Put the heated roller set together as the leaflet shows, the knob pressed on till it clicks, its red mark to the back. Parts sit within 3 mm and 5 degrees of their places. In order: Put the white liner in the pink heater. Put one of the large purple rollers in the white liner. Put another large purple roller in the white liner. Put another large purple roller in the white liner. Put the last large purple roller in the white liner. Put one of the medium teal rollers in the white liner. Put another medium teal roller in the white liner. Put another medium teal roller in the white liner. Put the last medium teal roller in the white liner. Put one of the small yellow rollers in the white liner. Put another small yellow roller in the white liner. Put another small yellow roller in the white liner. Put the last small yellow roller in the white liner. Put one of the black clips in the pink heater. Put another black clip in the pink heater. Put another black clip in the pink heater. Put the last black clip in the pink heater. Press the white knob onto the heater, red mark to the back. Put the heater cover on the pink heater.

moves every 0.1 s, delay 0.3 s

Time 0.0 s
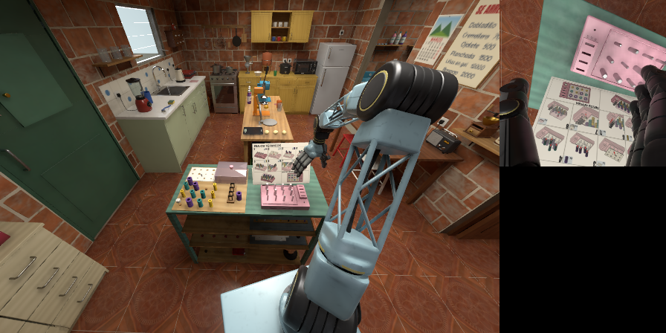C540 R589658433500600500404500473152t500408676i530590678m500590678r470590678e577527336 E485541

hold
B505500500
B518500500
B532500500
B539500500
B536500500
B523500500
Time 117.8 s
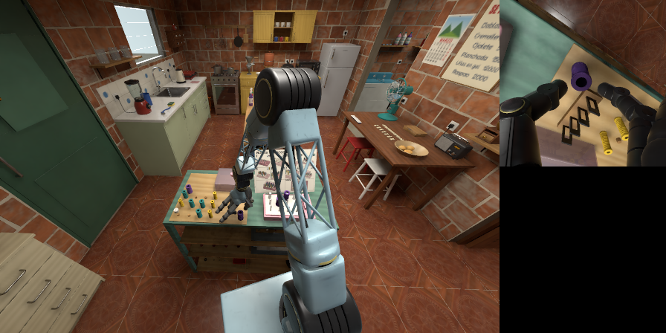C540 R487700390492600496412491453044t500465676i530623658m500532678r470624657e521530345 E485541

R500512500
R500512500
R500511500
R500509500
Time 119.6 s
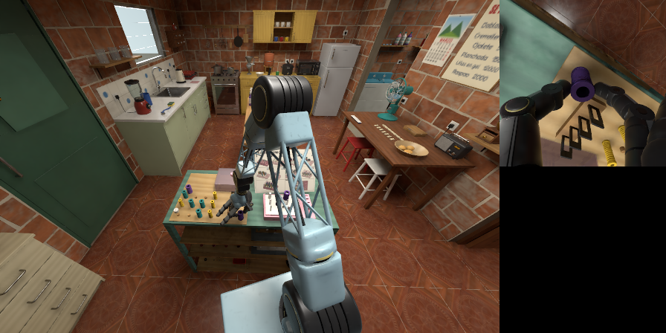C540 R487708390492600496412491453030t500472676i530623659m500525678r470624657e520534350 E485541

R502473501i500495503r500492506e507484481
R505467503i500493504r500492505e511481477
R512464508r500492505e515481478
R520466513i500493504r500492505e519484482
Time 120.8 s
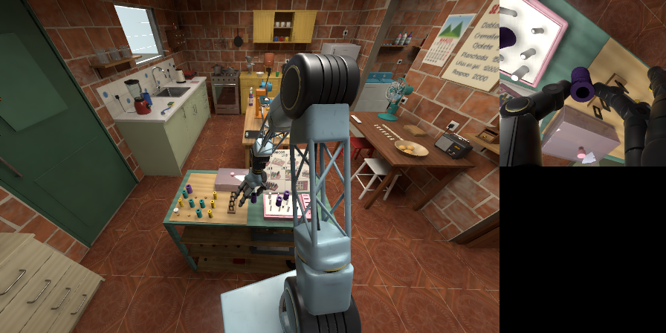C540 R509683404492600496412491453027t500473675i530597675m500524678r470599675e536523338 E485541

R531494521r500497501
R524497515
R514503509
R507507505
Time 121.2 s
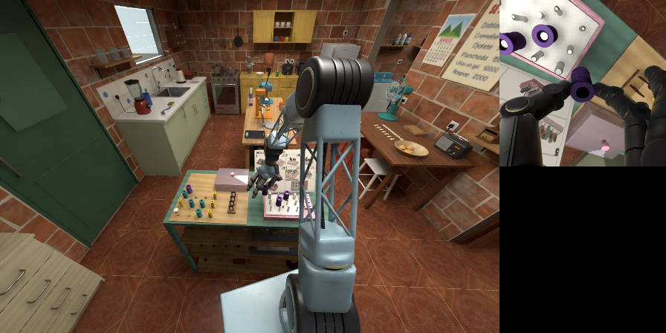C540 R525679416492600496412491453027t500473675i530595676m500524678r470597676e544525341 E485541

R503506502
R501502501
hold
hold
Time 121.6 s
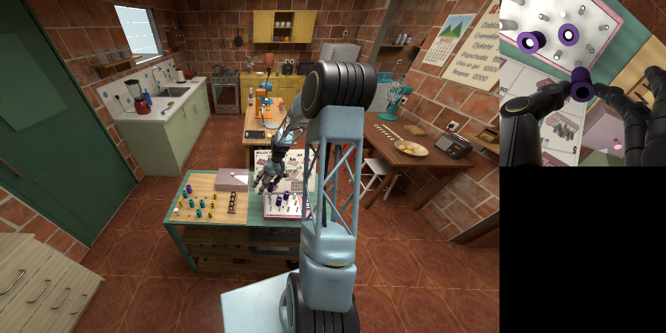C540 R533680421492600496412491453027t500473675i530595676m500524678r470595676e547527344 E485541

R499505499
R499511498
R499513498
R500511499
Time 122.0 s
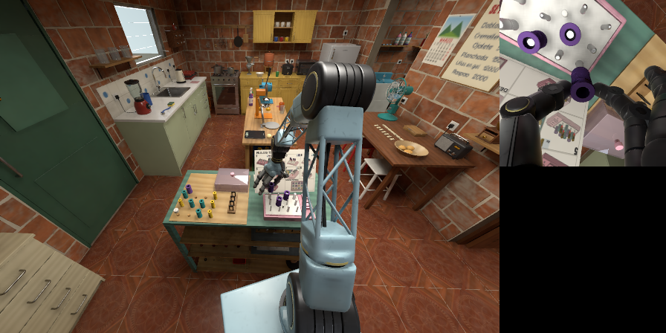C540 R533680421492600496412491453027t500473675i530595676m500524678r470595676e547527345 E485541

R500509500501500499500
R500509500
R500513499500500500500
R501517499
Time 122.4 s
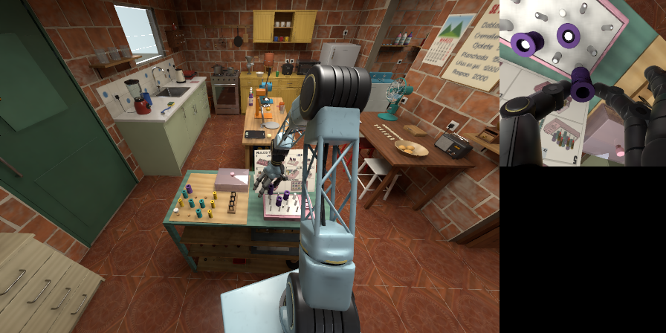C540 R533685420492600496412491453027t500473675i530595676m500524678r470595676e547529347 E485541

R501519500e497509512
R500518500
R499514500
R500509499
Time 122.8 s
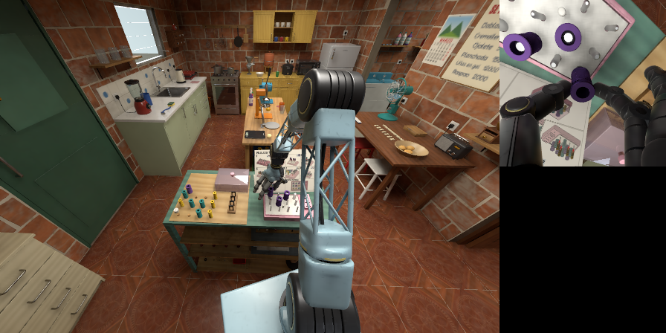C540 R533691420493600496412492453027t500473675i530595676m500524678r470595676e547532351 E485541

hold
R500501500
hold
hold
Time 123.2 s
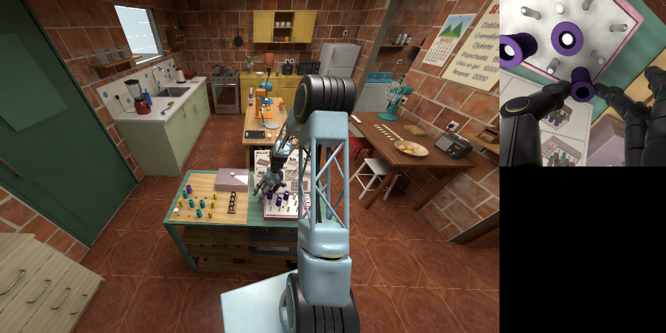C540 R533698420493600496412492453027t500473675i530595676m500524678r470595676e546535355 E485541

Rt500512496m500481493
Rt500504499m500494498
Rt500499500m500501500
hold
Rt500499500
Rt500499500m500500499
Rt500497500m500502500
Rt500493500i500510495m500507500r500510495
Rt500493500i500519489m500507500r500519489
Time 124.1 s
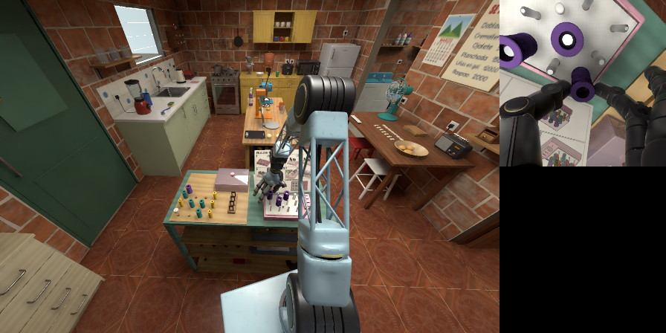C540 R533698420493600496412492453031t500471676i530595676m500526678r470595676e546536355 E485541

Rt500496500i500520488m500505500r500520488
R500498500t500499500i500518488r500518488
R500491500i500512491r500511492
R499482500i500508494r500508494
R494472500500501500500
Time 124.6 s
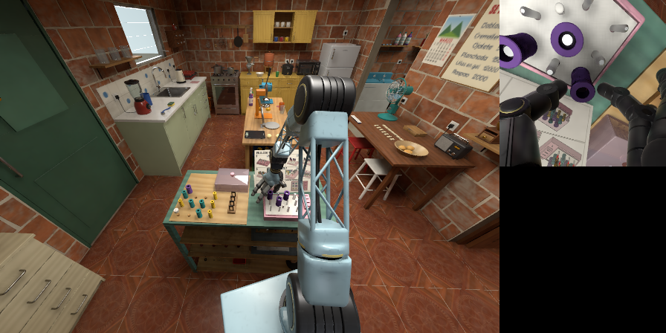C540 R533698420493600496412492453044t500465676i530611667m500532678r470611667e546536355 E485541

R486467502500502500500i500502498
R474473504500504500500r500501499
R463483506499506500500i500501499
R454494508499508500500i500503497
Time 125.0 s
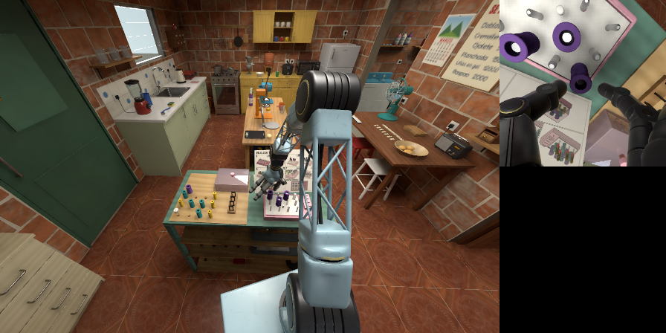C540 R532691420493600497412492453045t500465676i530624658m500533678r470624658e546532350 E485541

R449502509500508500500i500503497
R447506508500508500500i500504496
R447507508500509500500i500503497e468511507
R448507508500509501500e467511506
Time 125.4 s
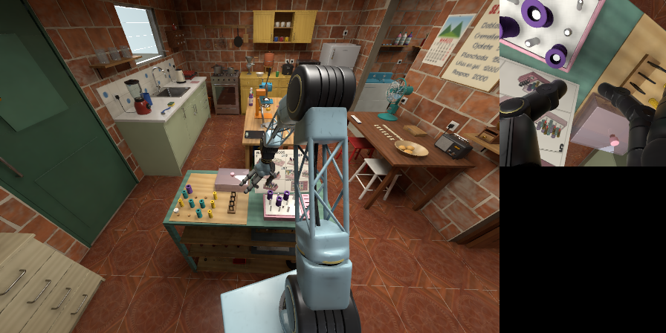C540 R517682423493600497408492461045t500465676i530622660m500533678r470624657e538529347 E485541

R448507507501508501500e469511506
R449506508501508500500i500503497
R448506508500508500500
R447506508500508501500
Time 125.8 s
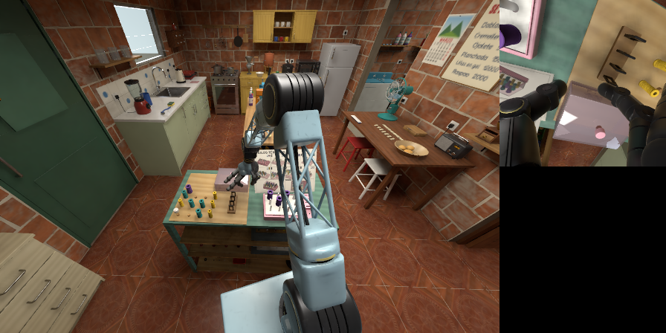C540 R493685426492600497404492474045t500465676i530620661m500533678r470624657e524534351 E485541

R448506508501509501500i500503497
R449506508501509500500
R448506508501508500500i500503497
R447507509501508501500i500503497
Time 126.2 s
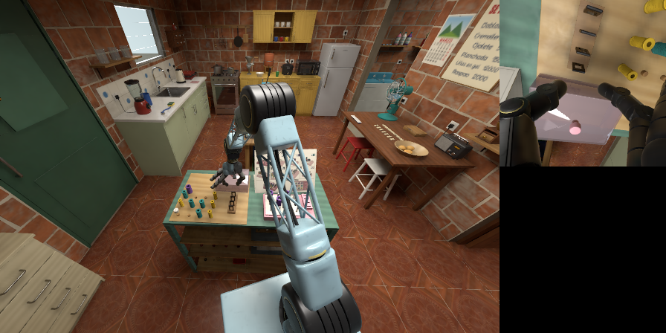C540 R471688430492600498401492486045t500465676i530619662m500533678r470624657e510540353 E485541

R448506508501508501500
R449506508500508501500i500505496e466523500
R448506508500508501500e465525500
R447507508501509500500i500506495e468526500
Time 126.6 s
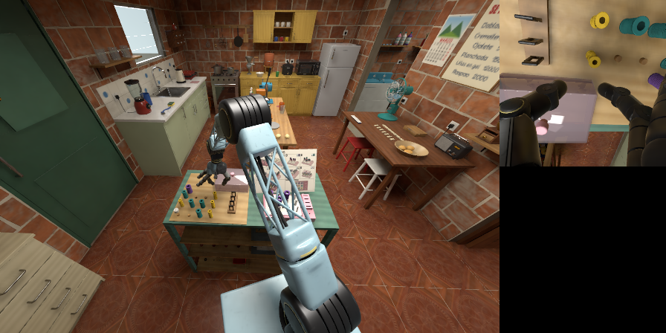C540 R447691433492600500400492500045t500465676i530616664m500533678r470625657e496548355 E485541

R448507508501509500500i500505496e470528501
R449506508501508501500i500504496e470530500
R450506508501508501500
R456506506501507501500
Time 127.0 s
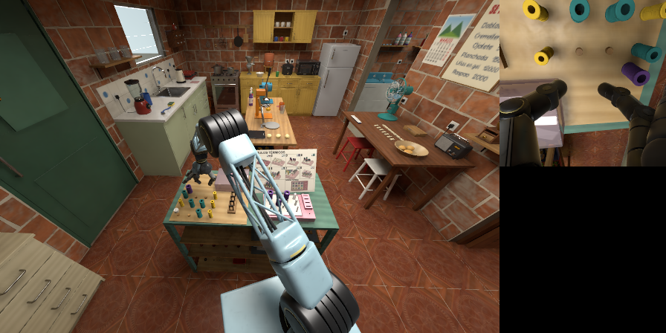C540 R424694437492600500401492513045t500465676i530620661m500533678r470625657e481560355 E485541

R465506505501506501500
R478508504
R488511502501501501500
R496508501
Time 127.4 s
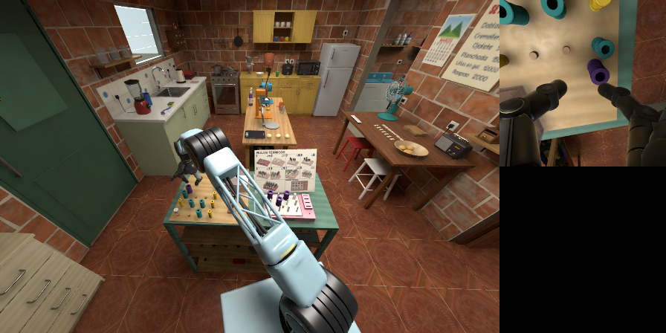C540 R403696440492600502404492525045t500465676i530624657m500533678r470625657e469574356 E485541

R500502500500500500500
hold
hold
R500505501
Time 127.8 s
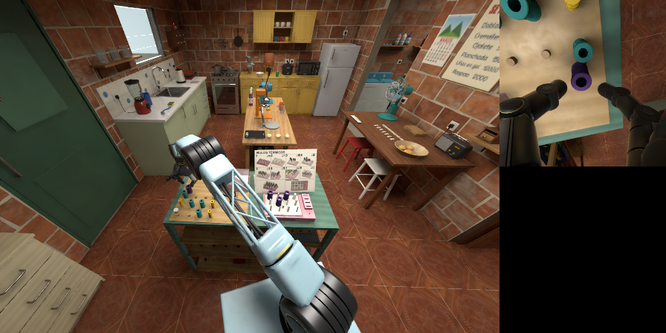C540 R396700441492600503404492528045t500465676i530624657m500533678r470625657e465580356 E485541

R500510501500501501500
R501514501
R501513500
R500511499
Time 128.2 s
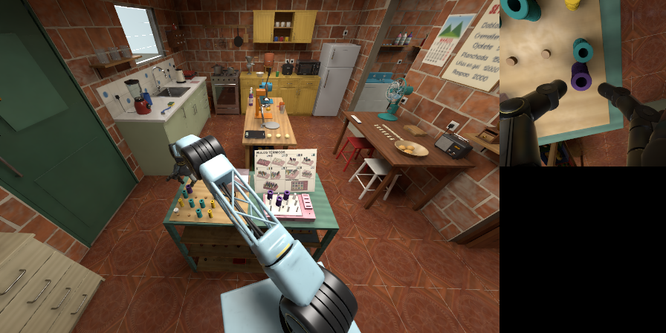C540 R396701441492600502404492528045t500465676i530624657m500533678r470625657e465581357 E485541

R500509499
R500506500
hold
hold
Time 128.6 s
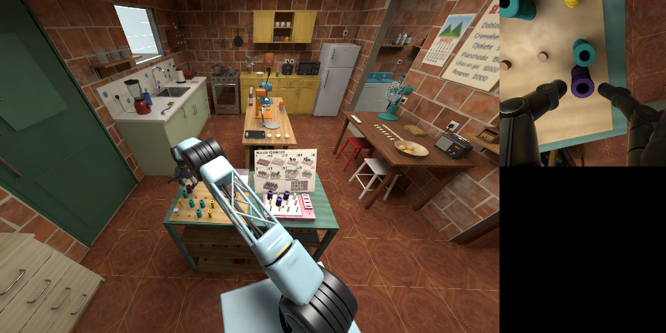C540 R396706441491600502405491529045t500465676i530624657m500533678r470625657e465584358 E485541

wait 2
Rt500501500m500499500
Rt500505500m500496500
Rt500508500m500492500
Rt500501500m500499500
Rt500504499i500498502m500493499r500498502
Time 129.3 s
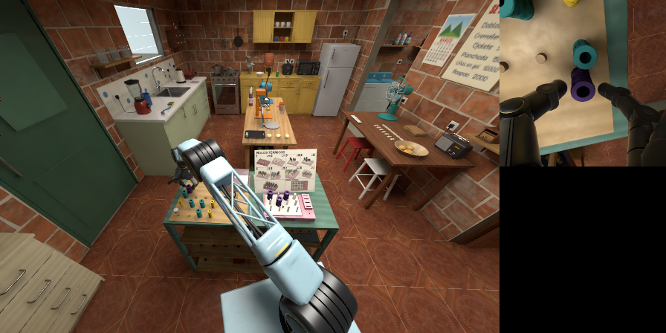C540 R396708441491600502405491529045t500465676i530624657m500533678r470625657e464585358 E485541

Rt500510497i500494505m500485495r500494505
Rt500517495i500493506m500476492r500493506
Ri500492506r500492506
R500498500t500516495i500492506m500478492r500492506
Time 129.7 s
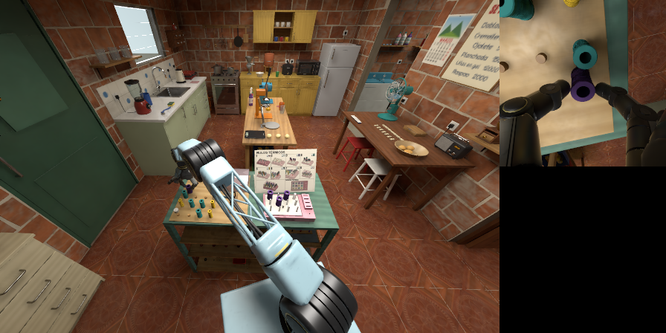C540 R396708441491600502405491529035t500469676i530624657m500528678r470624657e464585358 E485541

R500491500i500492506r500492506
R501481500i500492505r500492505
R503470499i500492505r500492505
R507462499i500492505r500492505
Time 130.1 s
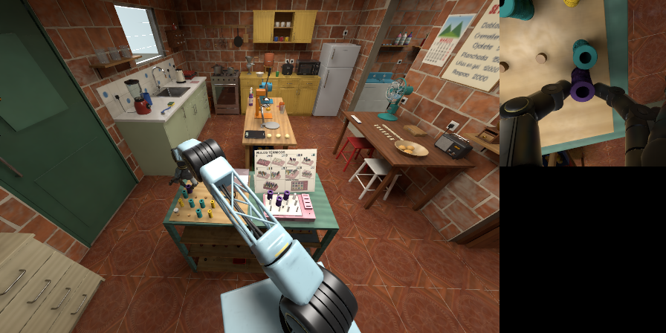C540 R396708441491600502405491529028t500472675i530615665m500524677r470615665e464585358 E485541

R516459498500501500500i500492505r500492505
R526462497500502500500i500492504r500493504
R537472495500503500500
R545482494499504499500i500496502
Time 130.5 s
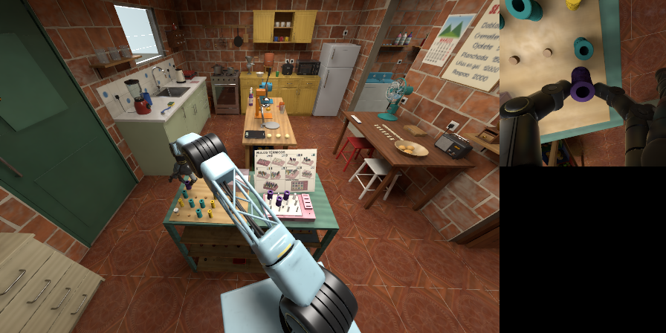C540 R398696441491600503405491529028t500472675i530605671m500524677r470605671e467577356 E485541

R551491493499505499500i500496502r500498500e521469491
R552496493499504499500e521472492
R552498493499504499500r500498501e523475494
R553498494500505500500r500497501e524477495
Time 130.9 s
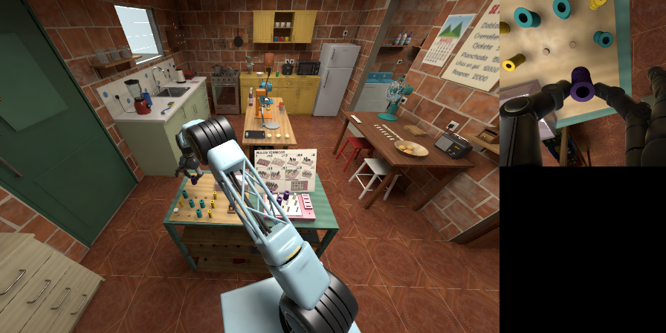C540 R413683439491600503406490533028t500472675i530597675m500524677r470599675e476560352 E485541

R553498493500505500500e524478494
R552497493499504499500
R551498493499504499500
R551499494499504499500
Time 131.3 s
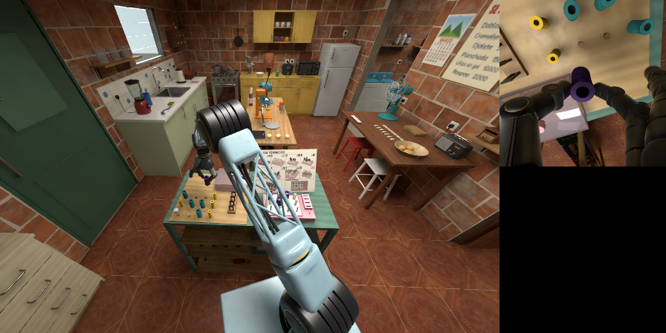C540 R435682436491600504409490540028t500472675i530595677m500524677r470596676e486548348 E485541

R552498493499505499500
R552498493500505500500
R552498493500504500500
R553498493499504499500
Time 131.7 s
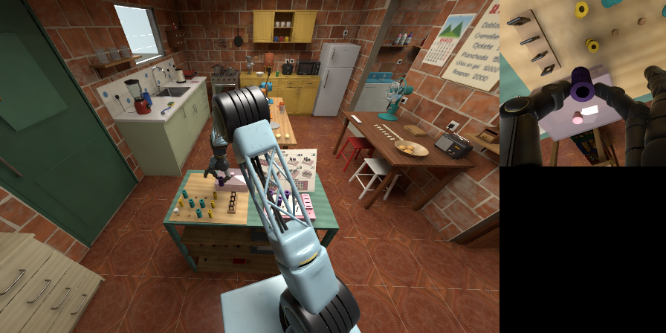C540 R458681433492600504411491545028t500472675i530594677m500524677r470594676e497540347 E485541

R552498493499505499500e520489495
R551497493500505499500e520489495
R552498493500504499500e521490496
R553498493499504500500e522491497
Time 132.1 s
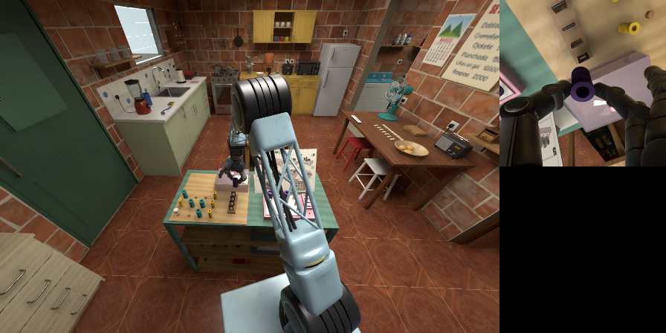C540 R481681430492600505415491551028t500472675i530594677m500524677r470594676e508533345 E485541

R552499493499505500500
R552498494500505499500
R552497494500504499500
R552498493499504500500
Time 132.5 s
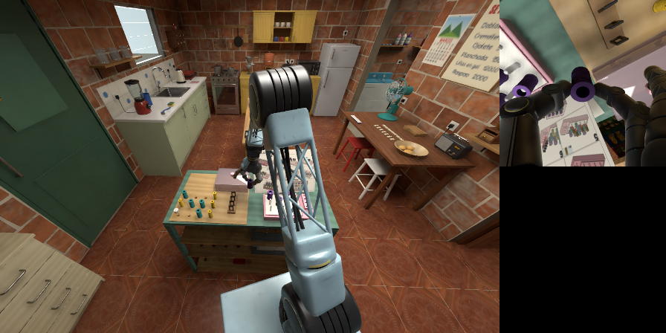C540 R504680427493600505418491557028t500472675i530594677m500524677r470594676e518529343 E485541

R552498493499505500500
R552498493500505499500
R552498493500504499500
R552498493500504500500
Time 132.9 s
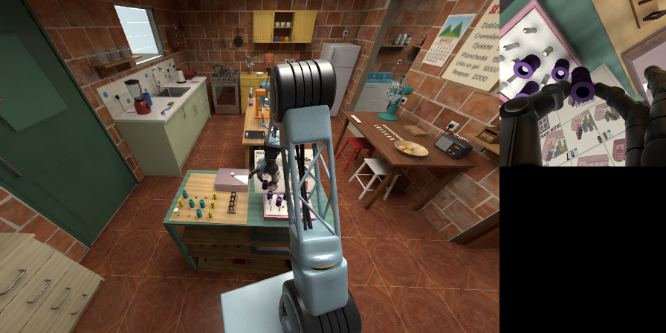C540 R527679425493600505423491563028t500472675i530594677m500524677r470594676e529526342 E485541

R551498493500505500500e519499499
R549498493500505499500e517500499
R542499494499503499500e516501500
R535500495499503500500e513502502
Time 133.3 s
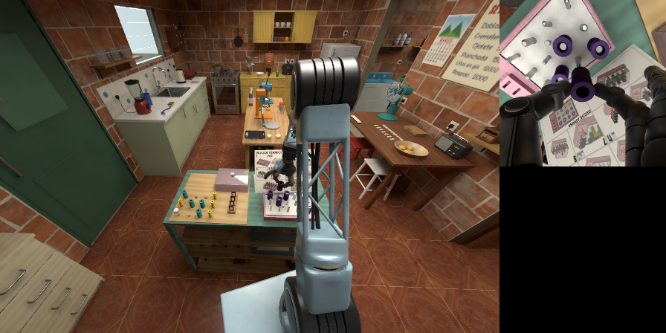C540 R550678422494600506427491568028t500472675i530594677m500524677r470594676e539524341 E485541

R522505497500502500500
R510509499
R503507500
R501503500
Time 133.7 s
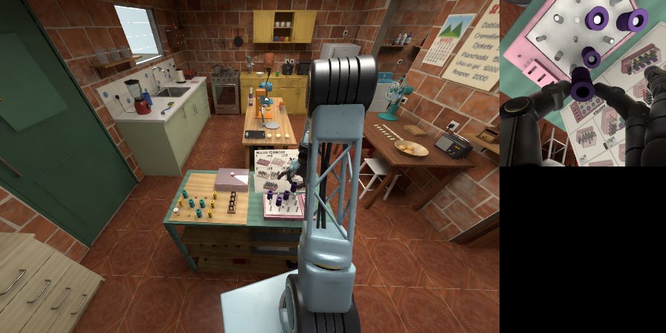C540 R569678419494600505431492572028t500472675i530594677m500524677r470594676e546525341 E485541

hold
hold
R500505500500500499500
R500510500
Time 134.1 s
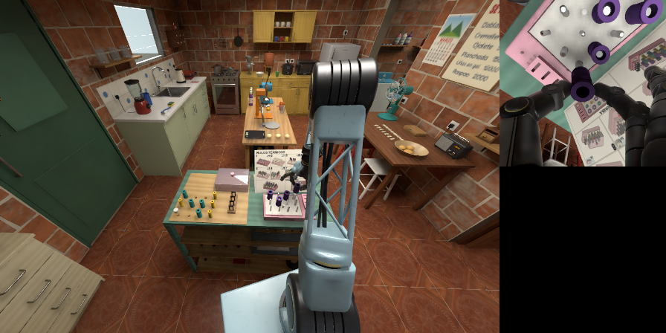C540 R572681419494600506431492572028t500472675i530594677m500524677r470594676e548526342 E485541

R499512501499500499500
R499511501
R500510500
R500509499
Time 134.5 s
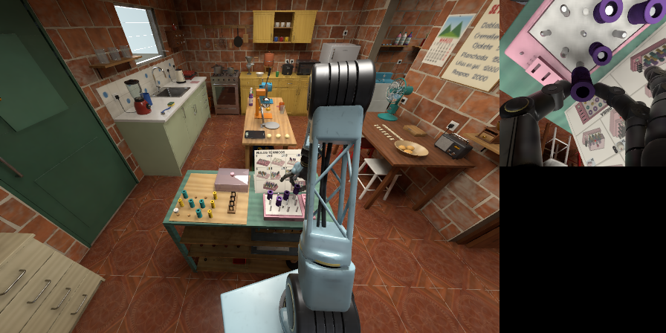C540 R572683419495600506431492572028t500472675i530594677m500524677r470594676e548527344 E485541

R500512500
R500517500
R500519500
R500518500
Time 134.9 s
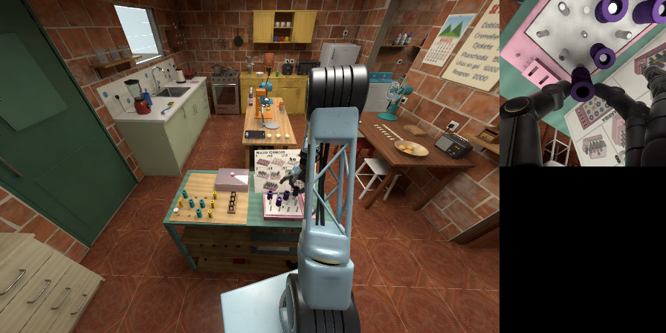C540 R571687419496600505431494572028t500472675i530594677m500524677r470594676e548529347 E485541

R500514500
R500509500
hold
R500500499
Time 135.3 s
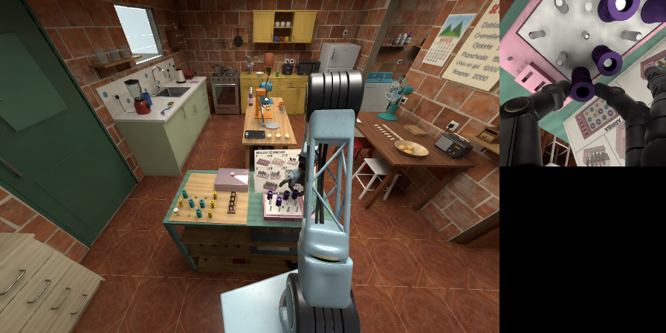C540 R571695419496600505431494572028t500472675i530594677m500524677r470594676e549533352 E485541

hold
hold
Rt500508498m500489497
Rt500499500m500499500
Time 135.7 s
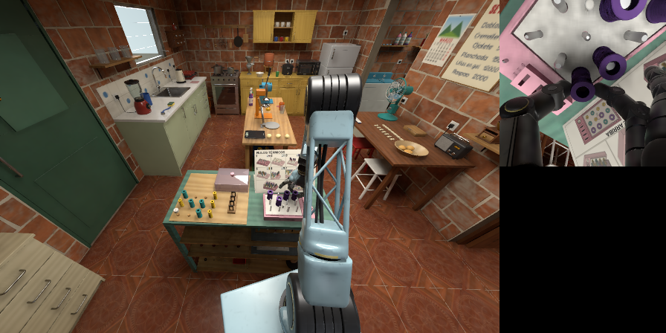C540 R572698419496600505431493572028t500473675i530594677m500524677r470594676e550534353 E485541

Rm500501500
Rt500499500
hold
Rt500499500i500502499m500501500r500502499
